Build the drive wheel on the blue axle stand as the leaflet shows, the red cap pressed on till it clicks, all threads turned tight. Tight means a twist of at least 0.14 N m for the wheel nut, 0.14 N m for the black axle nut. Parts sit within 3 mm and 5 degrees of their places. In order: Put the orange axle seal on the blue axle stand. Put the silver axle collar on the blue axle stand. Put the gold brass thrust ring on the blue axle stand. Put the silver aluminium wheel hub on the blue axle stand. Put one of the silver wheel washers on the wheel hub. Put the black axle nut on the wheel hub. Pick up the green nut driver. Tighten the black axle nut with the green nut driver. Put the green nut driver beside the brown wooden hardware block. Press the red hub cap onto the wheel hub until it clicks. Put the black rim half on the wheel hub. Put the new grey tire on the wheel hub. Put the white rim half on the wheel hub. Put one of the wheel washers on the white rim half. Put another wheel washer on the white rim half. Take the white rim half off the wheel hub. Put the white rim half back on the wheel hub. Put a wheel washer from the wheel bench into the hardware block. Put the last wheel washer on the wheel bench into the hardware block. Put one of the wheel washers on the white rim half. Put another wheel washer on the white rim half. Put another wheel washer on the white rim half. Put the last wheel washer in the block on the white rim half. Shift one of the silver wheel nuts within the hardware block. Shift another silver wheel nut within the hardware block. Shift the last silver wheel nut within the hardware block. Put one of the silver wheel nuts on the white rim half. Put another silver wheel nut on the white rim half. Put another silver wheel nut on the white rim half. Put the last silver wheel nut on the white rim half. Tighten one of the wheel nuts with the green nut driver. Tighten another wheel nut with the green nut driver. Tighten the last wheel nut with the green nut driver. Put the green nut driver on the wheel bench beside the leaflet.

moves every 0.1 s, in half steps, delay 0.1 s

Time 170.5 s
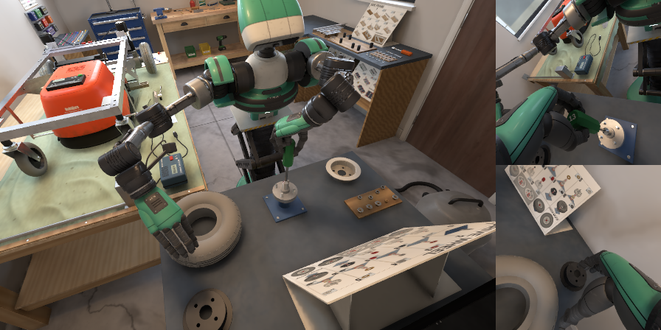C543 R449622324500600500574500432096t515490624i521599626m504604626r488604622l472602603e412598417 L521604377500600500590500457023t515474624i524434625m507437625r490457556l478458551e565578438

Lt500496500i500502500m500501500
L501502498500498500500t500501500i500499500m500499500
L501502498500494500500t500501500i500499500e515498504
L501500498500470500500t500502500i500498500m500498500e565500511
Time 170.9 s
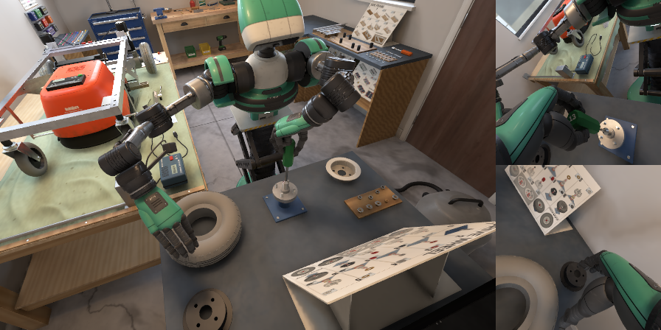C543 R449622325500600500574500432096t515490624i521599626m504604626r488604622l472602603e412598417 L521604377500600500591500458025t515475625i524434626m506436625r490457556l478458551e566578438

L502498501500446500500t500502500i500497500m500497500
L504498502500432500500t500505500i500494500m500493500r500501501l500501501
L502496501499416502500t500504500m500492500r500501502l501502503e602494535
L499496502499402502500r500502506l501502505
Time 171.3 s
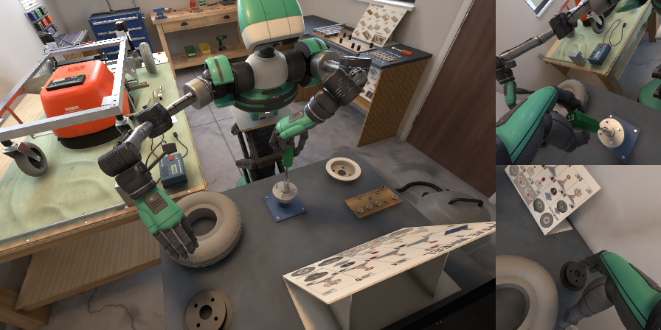C543 R449622324500600500574500432096t515490624i521599626m504604626r488604622l472602603e412598417 L521605376501600500599499488032t515478625i524430626m506432625r490457556l478459551e581578440

L498496504499394502500r500501504e578454551
L497496501499394502500
L497496501499394502500r500502503l500500502
L497500501501394503500r500502503e489416536
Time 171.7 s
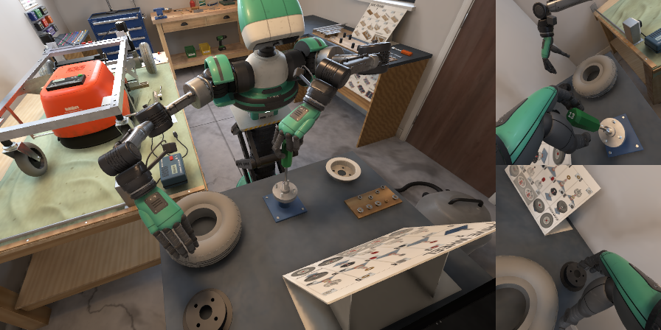C543 R449621324500600500574500432096t515490624i521599626m504604626r488604622l472602603e412597417 L521604376501600500582499557039t515480625i524427626m506426625r490459561l479461556e597570449

L497500501501392503500r500501503l500500502
L497500501500392500500l500500502
L497498501500392500500r500499501
L497498501500392500500r500499501e404450496
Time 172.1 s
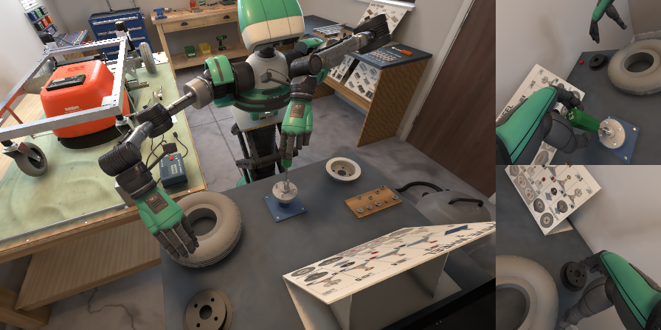C543 R449622324500600500574500432096t515490624i521599626m504604626r488604622l472602603e412598417 L521605377500600500520500598039t515481625i524427626m506426625r490461564l478461558e592554455

L498500499500392500500r500499501
L498498499501392498500e406508466
L498500499503392499500e422554444
L499502502502396501500e427576438
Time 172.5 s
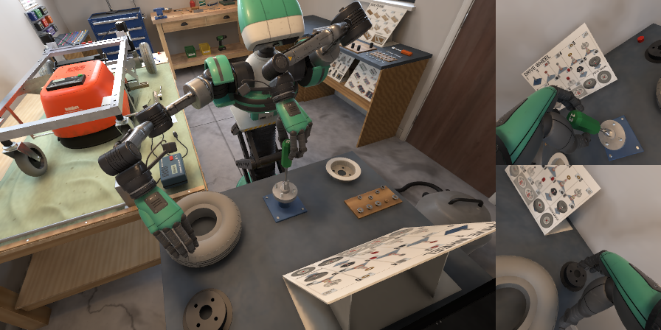C543 R449621325500600500574500432096t515490624i521599626m504604626r488604622l472602603e412598417 L521604376500600499446501584039t515481625i524427626m506426625r490460566l478461559e573548453

L501504503504428502500
L500502504
hold
hold
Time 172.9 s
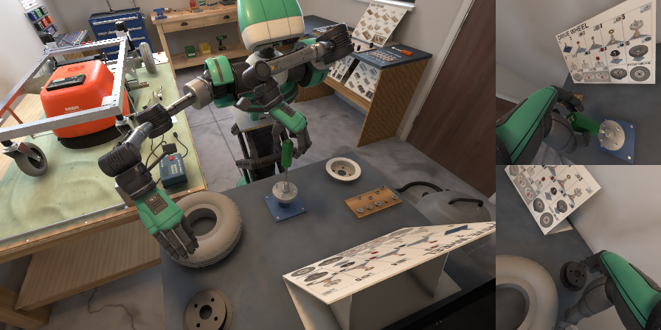C543 R449622324500600500574500432096t515490624i521599626m504604626r488604622l472602603e412598417 L521604376500600500412500548039t515481625i524427626m506426625r490460566l478461559e562558446

L499500502500500500500
hold
Lt500494500i500506500m500505500
hold
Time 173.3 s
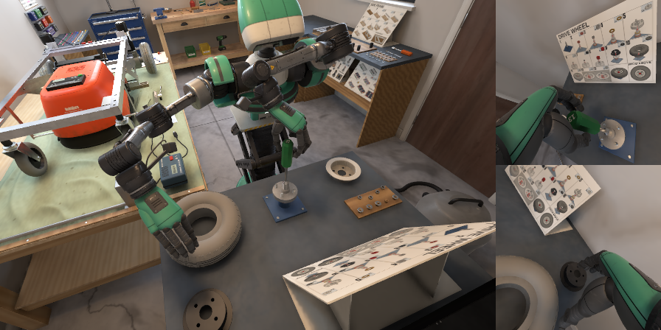C543 R449622324500600500574500432096t515490624i521599626m504604626r488604622l472602603e412598417 L521604376500600499412500548039t515481625i524427626m506426625r490460566l478461559e562558446

Lt500495500i500506500m500505500
Lt500495500i500506500m500505500
Lt500495500i499506500m500505500
Lt500500499i499501499m500505500
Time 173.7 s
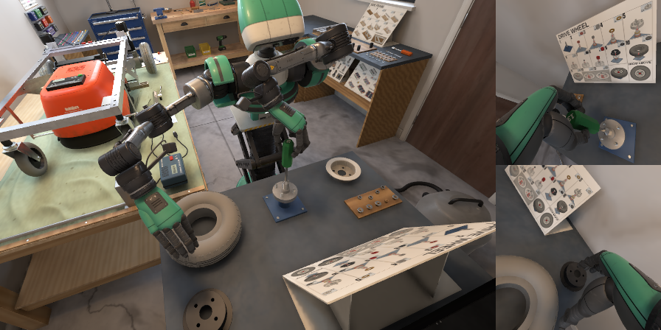C543 R449622324500600500574500432096t515490624i521599626m504604626r488604622l472602603e412598417 L521604376500600500412500548027t515475625i524433626m506433625r490460566l478461559e562558446

Lt501495499i499503499m500501500
Lt501489497i499506498m500502498r500500499l501500499
Lt501484496i499508498m500504498r500500497l501500497
hold
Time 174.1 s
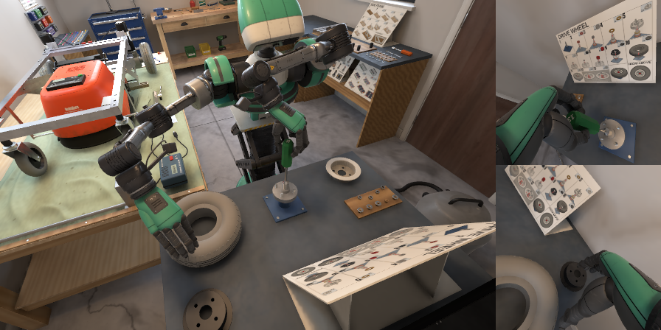C543 R449622324500600500574500432096t515490624i521599626m504604626r488604622l472602603e412598417 L521604376500600500412500548025t515475625i524435626m506434625r490460565l478461559e562558446

L499498502500502500500t501486497r500500497l501500497e502506494
L499498502500508500500i499508498m499506498r500500497e509508493
L500498500500528500500l500499498e537512496
L503498499500564500500i499509498r500500497l500500498
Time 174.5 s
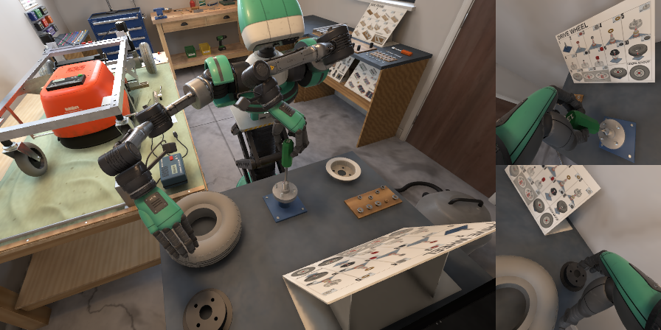C543 R449622324500600500574500432096t515490624i521599626m504604626r488604622l472602603e412598417 L521604377500600500413500550024t515474624i524435626m506434625r490460562l479461555e563559445

L503498499500594500500t501486497m500506498l500500498
L502498501497606501500t501485496r500499497l500499498e602504522
L501496503497606501500l500499498
L501496503500606500500
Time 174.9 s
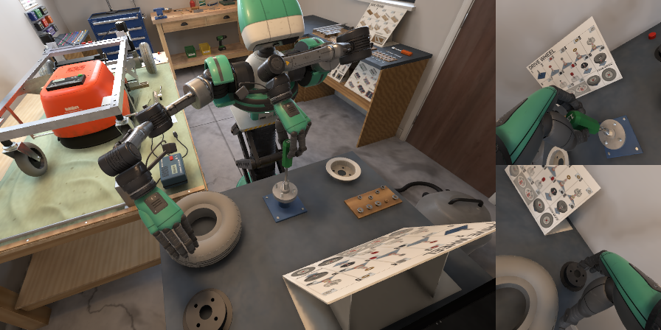C543 R449622324500600500574500432096t515490624i521599626m504604626r488604622l472602603e412598417 L521605376500600500454500589024t515474624i524435626m506435625r490460558l479460553e580560446

L500496500500606500500r499499499l500499499e578546516
L500496500499606502500
L502496501499606502500
L503496499499606502500r500499499e522554494
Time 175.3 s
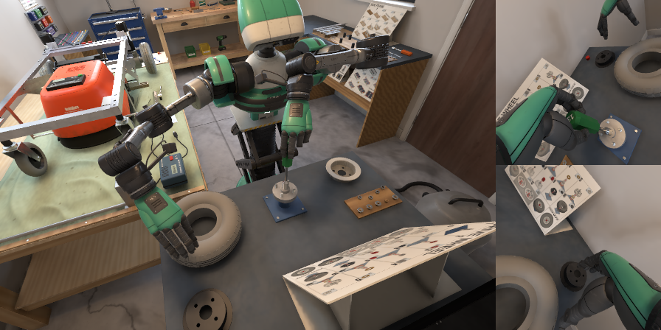C543 R449622324500600500574500432096t515490624i521599626m504604626r488604622l472602603e412598417 L521605377501600501528499596024t515474624i524435626m506434625r490458557l478459551e596569449

L503498499499606502500
L500498500499606502500
L500500500500606500500e451536466
L498500499500608500500
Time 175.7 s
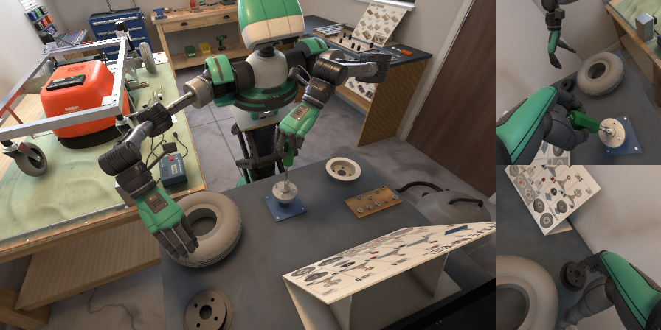C543 R449622324500600500574500432096t515490624i521599626m504604626r488604622l472602603e412598417 L521604377500600500586500551024t515474624i524435626m506434625r490458556l478458551e597580445

L498500499500600500500
L498502504500584500500e406486470
L498502504498570499500e408468482
L501500503498558499500
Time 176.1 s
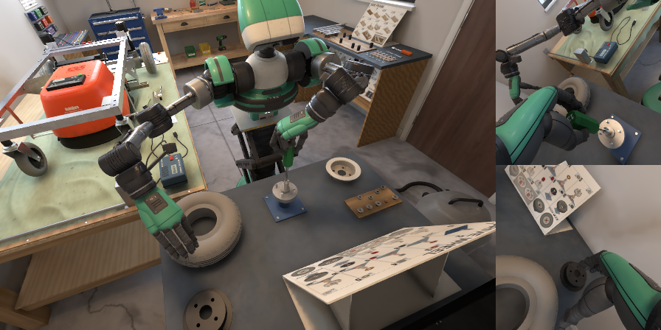C543 R449622324500600500574500432096t515490624i521599626m504604626r488604622l472602603e412598417 L521605376500600501599500483024t515473624i524435626m506434625r490458556l478458551e579582439

L502500501498536499500
hold
hold
hold
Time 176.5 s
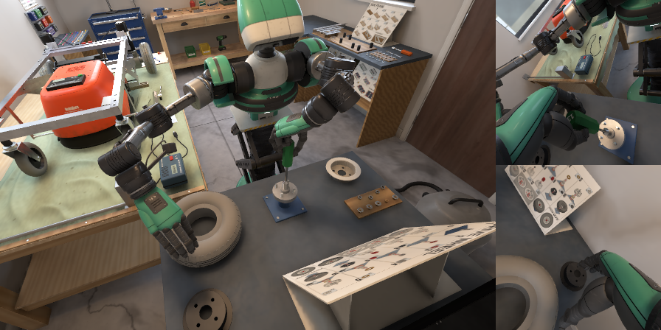C543 R449622324500600500574500432096t515490624i521599626m504604626r488604622l472602603e412598417 L521605377500600500590500457024t515473624i524435626m506434625r490458556l478458551e566578438

hold
Lt501486497
Lt500493499i499504499m500503499e501488503
L500498500t500501500i500499500m500499500
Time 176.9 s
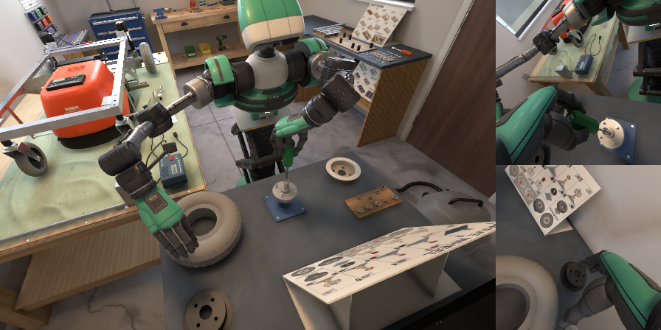C543 R449622324500600500574500432096t515490624i521599626m504604626r488604622l472602603e412598417 L521605377500600500590500457024t515473624i524435626m506434625r490458556l478458551e566578438

L502498501500498500500
L500500500500492500500t500501500i500498500m500498500
L501498498500470500500t500501500i500498500m500498500
L500498500500446500500t500503500i500497500m500497500
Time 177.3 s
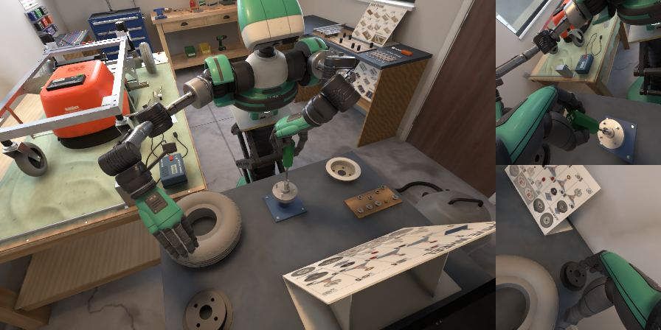C543 R449622324500600500574500432096t515490624i521599626m504604626r488604622l472602603e412598417 L521604377500600500591500459027t514476625i525433626m506433625r490458556l478458551e567576438

L502498501500432500500t500505500i500492500m500494500r500502503l500501503
L502496501499416502500i499494500r500502506e603488538
L500496500499400502500r500502506l501503504
L499496502499390502500r500500503l501501504e576444557
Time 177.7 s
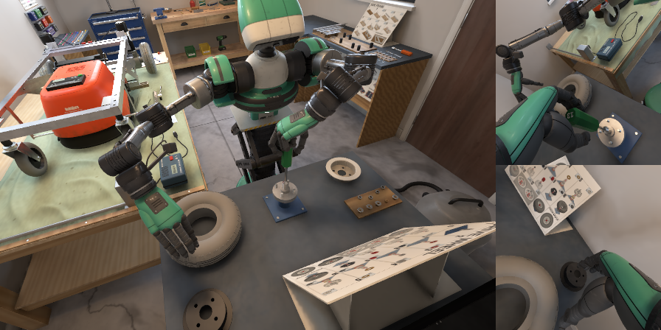C543 R449622324500600500574500432096t515490624i521599626m504604626r488604622l472602603e412598417 L521605376501600500600499504038t514480625i524427626m506427625r490459559l478459553e587576442

L498496504499388502500t501500500r500500502l501501504
L498496504499390502500r500500502
L497500503499394502500r500500502l500500502e479412539
L496500500500392500500r500500502
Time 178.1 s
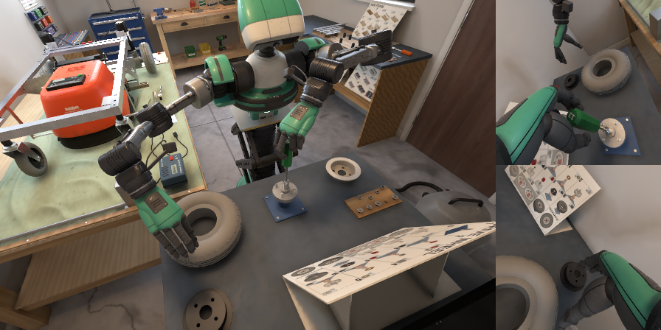C543 R449621325500600500574500432096t515490624i521599626m504604626r488604622l472602603e412598417 L521605377500600500567499574040t515480625i524426626m506426625r490460563l479461558e597563452

L498500499502390501500r500500502l500500501
L498498499500388500500e404432511
L498500499500386500500
L497498501500386500500e399490476
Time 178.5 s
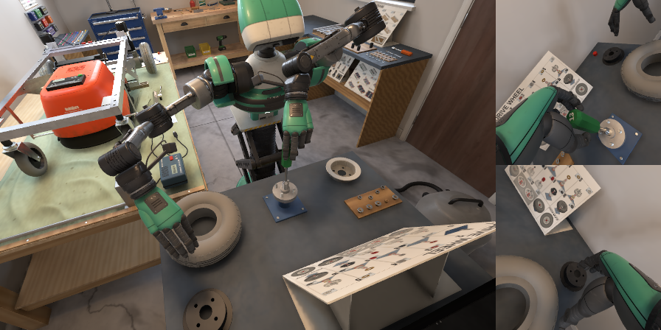C543 R449622324500600500574500432096t515490624i521599626m504604626r488604622l472602603e412598417 L521605376500600501496499600039t515480625i524426626m506426625r490460566l479461559e584547457

L497500501500388500500e419536450
L500500500502388501500e428568434
L500502500502388501500e423590430
L499502502504418500500
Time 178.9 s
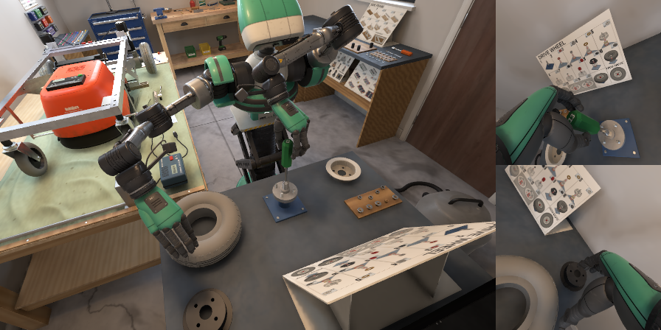C543 R449622325500600500574500432096t515490624i521599626m504604626r488604622l472602603e412598417 L521604376499600499426500567039t515480625i524426626m506426625r490460566l479461559e567551450

L498504506504462500500
L499500506e492512492
hold
hold
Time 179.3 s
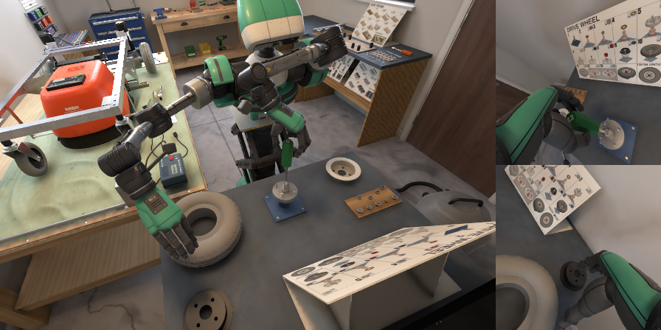C543 R449622324500600500574500432096t515490624i521599626m504604626r488604622l472602603e412598417 L521604376500600500407500536039t515480625i524426626m506426625r490460566l479461559e558559445

L500500500500500500500t500498500i500503500m500501500
Lt500494500i500507500m500505500
Li500507500
Lt500494500i500507500m500505500
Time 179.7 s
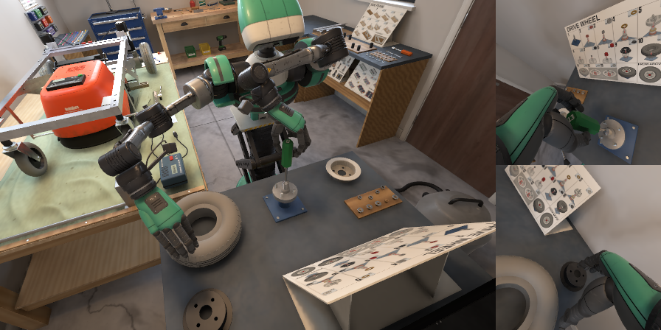C543 R449622324500600500574500432096t515490624i521599626m504604626r488604622l472602603e412598417 L521604377500600500407500536035t515478625i524429626m506428625r490460566l479461559e559560445

Lt500495500i500507500m500505500
Lt500500499i500502499m500505500
L500500500t500500499m500505500
Lm500505500
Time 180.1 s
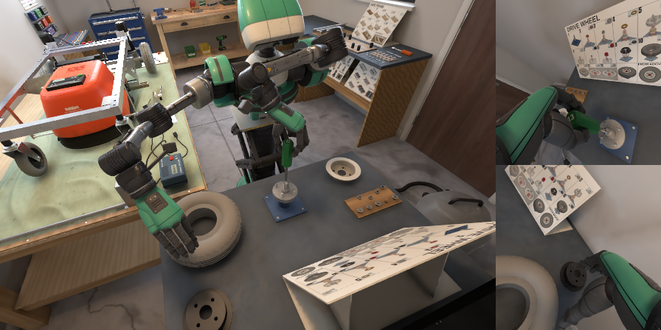C543 R449622324500600500574500432096t515490624i521599626m504604626r488604622l472602603e412598417 L521604377500600500407500536026t515476625i524434626m506434625r490460566l479461559e559560445

Lt500493499i499505499m500501499
Lt501487498i499507499m500502498r500500498l500499498
Lt501486497i499507499r500500497l501500497
L500500500500504500500m500504498r500500497l501499497
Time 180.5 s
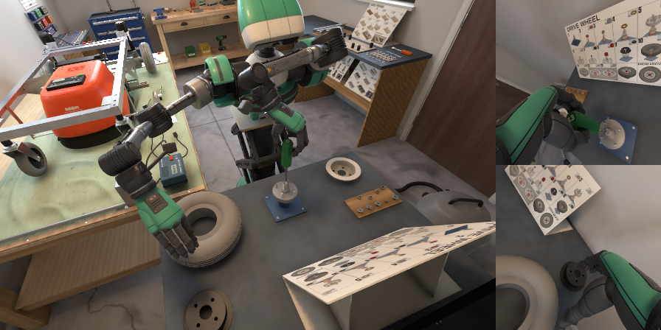C543 R449622324500600500574500432096t515490624i521599626m504604626r488604622l472602603e412598417 L521604377500600500407500536025t515475624i524435626m506435625r490460566l479461559e559560445

L500500500500510500500i499508498r500500497l501499497e516506498
L502498501500540500500i499509498r500500497e548502499
L502498501500578500500r500500497l500500498
L502498501500604500500r500500497l500500498
